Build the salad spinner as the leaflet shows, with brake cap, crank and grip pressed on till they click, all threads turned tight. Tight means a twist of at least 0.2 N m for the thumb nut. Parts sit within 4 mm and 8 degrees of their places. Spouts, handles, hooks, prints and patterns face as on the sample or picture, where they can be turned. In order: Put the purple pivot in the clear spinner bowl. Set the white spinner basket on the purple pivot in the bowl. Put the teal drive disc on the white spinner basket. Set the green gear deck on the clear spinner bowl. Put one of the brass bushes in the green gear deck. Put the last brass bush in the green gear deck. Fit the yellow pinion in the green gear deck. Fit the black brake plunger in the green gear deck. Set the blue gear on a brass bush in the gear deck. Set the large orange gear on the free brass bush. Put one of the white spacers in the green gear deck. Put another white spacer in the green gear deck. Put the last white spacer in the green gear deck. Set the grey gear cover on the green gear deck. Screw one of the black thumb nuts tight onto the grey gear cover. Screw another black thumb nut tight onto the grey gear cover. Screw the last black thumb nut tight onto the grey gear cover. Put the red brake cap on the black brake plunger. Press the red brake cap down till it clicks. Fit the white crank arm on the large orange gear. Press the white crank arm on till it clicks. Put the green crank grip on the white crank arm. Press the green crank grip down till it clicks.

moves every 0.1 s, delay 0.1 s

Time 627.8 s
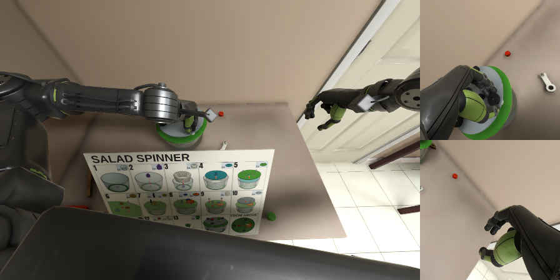C556 R583591327500600500470500595033t515523624i524571625m507570625r490540566l479539560e633546242 L484606332500600500479500402021t514472625i524436626m506436626r490460566l478461560e401554309 E509556

L500499499t502484495i498509497m499505497r500500498l501500498
Lt503478493i498512497m499508496r500500497
Lr500500497l501500497
L500498500500501500500r500500497
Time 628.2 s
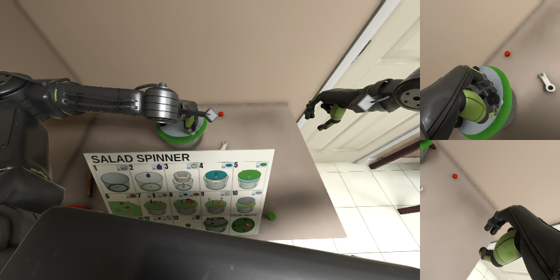C556 R583591327500600500470500595033t515523624i524571625m507570625r490540566l479539560e633546242 L484606332500600500479500402018t514470624i524437626m506438625r490460564l479461558e401554309 E509556

L500499500500515501500r500500497l501500497
L499499500501532501500r500500497
L499499499501531500500
L499499499500519499500t502478493i499512496m500507497r500499497l500500498
